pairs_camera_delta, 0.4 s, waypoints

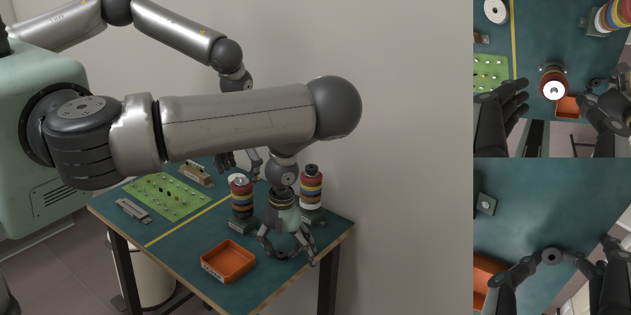R 110 233 1117, 4 87 49, 98 7 -21, 27, tips 0 -24 144, 23 78 145, 0 21 146, -23 78 145. L 8 33 1152, 4 87 49, 73 31 -61, 73, tips 0 47 145, 23 -44 147, 0 -44 147, -23 -44 147. Base. Camera 1530, -5 -87 -50

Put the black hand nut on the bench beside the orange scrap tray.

R: position x=+0 y=+1 z=+0 rotation rx=+0.0 ry=-0.1 rz=+0.1 grip=+3 thumb thumb_x=+0 thumb_y=-2 thumb_z=+0 index index_x=+0 index_y=+0 index_z=+0 middle middle_x=+0 middle_y=+1 middle_z=+0 ring ring_x=+0 ring_y=+0 ring_z=+0 | L: position x=+6 y=+57 z=+28 grip=-1 thumb thumb_x=+0 thumb_y=-1 thumb_z=+0 index index_x=+0 index_y=+1 index_z=+0 middle middle_x=+0 middle_y=+1 middle_z=+0 ring ring_x=+0 ring_y=+1 ring_z=+0 | base forward=+0 left=+0 turn_left=+0.0
